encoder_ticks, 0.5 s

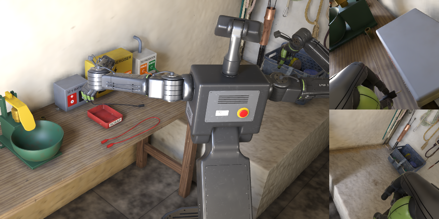R joints 108 96 -72 133 87 -89 58, 342 -361 322, 5 16 -99, 95 -31 0, 15, tips 15 26 124, 15 69 125, 6 43 74, -10 40 66, -21 39 60. L joints 74 66 -88 78 62 -92 149, 464 550 57, 27 0 -96, 62 -77 17, 1, tips 16 -35 124, 16 -57 126, 6 -45 63, -10 -43 56, -22 -42 51. Torso joints 394. Base. Camera -1332 509 1181, 82 -16 -55, -14 -99 8
3271,3141,1231,3565,3042,1036,2708,15,15,26,124,15,69,125,6,43,74,-10,40,66,-21,39,60,2892,2796,1043,2932,2748,999,3740,1,16,-35,124,16,-57,126,6,-45,63,-10,-43,56,-22,-42,51,394,0,0,2048

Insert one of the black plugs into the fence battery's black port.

3271,3141,1231,3565,3042,1036,2707,14,15,26,124,15,68,125,6,43,74,-10,40,66,-21,39,59,2892,2791,1044,2919,2746,1003,3733,1,17,-44,121,18,-46,122,6,-45,63,-10,-42,56,-21,-41,52,394,0,0,2048
